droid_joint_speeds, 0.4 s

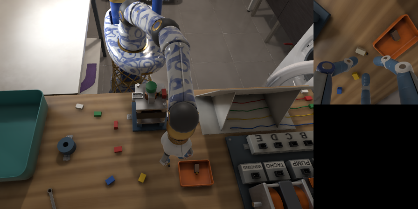R joints -17 64 -52 39 47 88 -17, 697 24 107, 4 2 -100, 100 8 4, 36, tips 0 -26 147, 23 13 147, -23 13 147. Torso joints 447. Camera 891 -121 789, -50 17 -85, 24 97 6

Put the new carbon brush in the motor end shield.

[-0.02, 0.06, -0.03, 0.12, 0.01, -0.09, -0.20, 0.74, 0.000, 0.000, 0.000, 0.000, 0.000, 0.000, 0.000, 0.000, 0.000, 0.001]
